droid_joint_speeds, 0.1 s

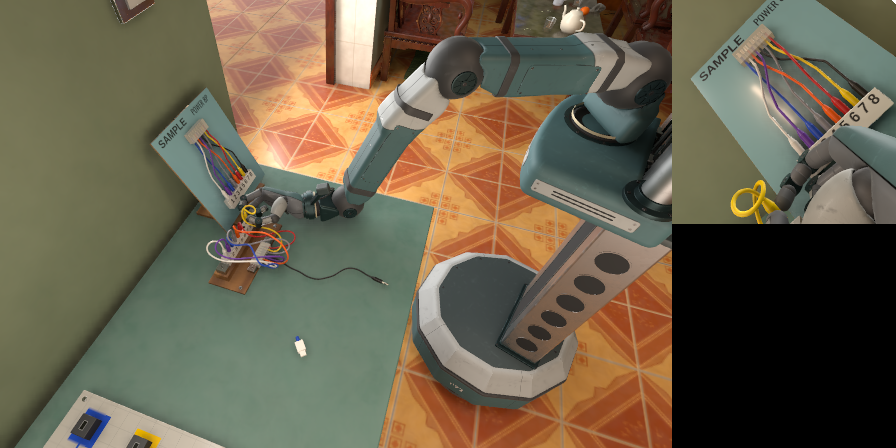R joints -43 78 79 -66 89, 584 530 59, 18 98 -4, 98 -18 0, 0, tips 19 35 107, 20 53 109, 7 45 63. Torso joints 629. Base. Camera 117 841 704, 36 -51 -78, -81 -59 1

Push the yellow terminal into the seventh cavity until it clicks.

[0.00, 0.01, -0.01, 0.00, 0.00, 1.00, 0.000, 0.000, 0.000, 0.000, 0.000, 0.000, 0.000, 0.000, 0.000, 0.000, 0.000, 0.000, 0.00]
